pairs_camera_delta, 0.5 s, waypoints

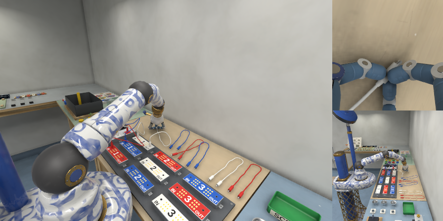R -69 120 1120, -9 65 76, 80 -40 45, 7, tips 0 -11 132, 8 5 127, -11 9 132. Base. Camera 538, 1 -93 -37

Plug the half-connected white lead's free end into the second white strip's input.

position x=+0 y=-21 z=-8 rotation rx=+0.2 ry=-0.1 rz=+0.1 grip=-3 thumb thumb_x=+0 thumb_y=+2 thumb_z=-1 index index_x=+2 index_y=+1 index_z=+2 middle middle_x=+2 middle_y=-4 middle_z=-2 | base forward=+0 left=+0 turn_left=+0.0
